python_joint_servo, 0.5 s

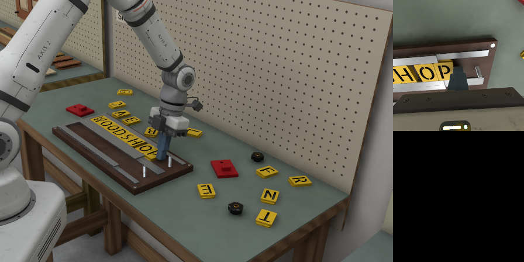R joints 44 33 112 0 48 -1, 381 -306 36, -17 15 -97, -67 -74 0, 0. Torso joints 499. Base. Camera -721 -470 651, 90 6 -43, 9 -99 6
arm.servo_j([0.760, 0.576, 1.950, -0.006, 0.845, -0.022])
arm.gripper.move(0.000)
torso.move(0.499)
base.move(0.000, 0.000, 0.000)

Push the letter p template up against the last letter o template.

arm.servo_j([0.725, 0.576, 1.951, 0.006, 0.844, 0.004])
